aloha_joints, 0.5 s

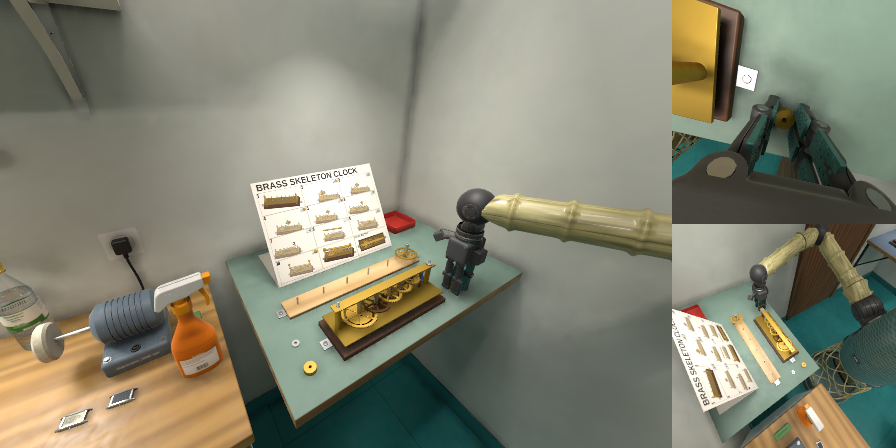R joints 152 74 28 115 -77 -83 15, 602 -496 870, 1 0 -100, 29 -96 0, 24. Torso joints 472. Base. Camera 138 -25 1350, 86 -24 -46, -27 -96 0
[2.653, 1.286, 0.493, 1.999, -1.348, -1.450, 0.258, 0.21, 0.472, 0.000, 0.000, 0.000]

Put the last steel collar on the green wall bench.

[2.654, 1.285, 0.493, 2.000, -1.347, -1.449, 0.259, 0.30, 0.472, 0.000, 0.000, 0.000]
